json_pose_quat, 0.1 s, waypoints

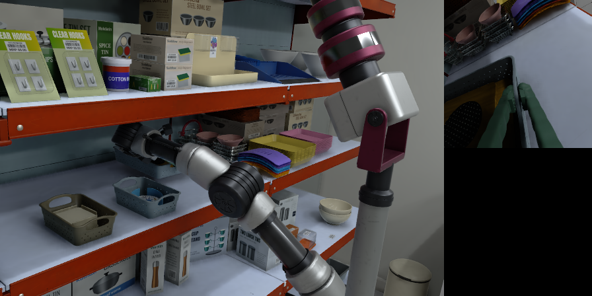R 646 -33 1284, 13 -86 -50, -96 3 -29, 0. Camera -253 906 1691, 59 -77 -26, -78 -62 8
{"arm": {"position": [0.646, -0.033, 1.284], "rotation": [0.256, 0.550, -0.669, 0.429], "gripper": 0.000}}

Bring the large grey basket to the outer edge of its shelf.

{"arm": {"position": [0.640, -0.032, 1.283], "rotation": [0.258, 0.551, -0.669, 0.428]}}
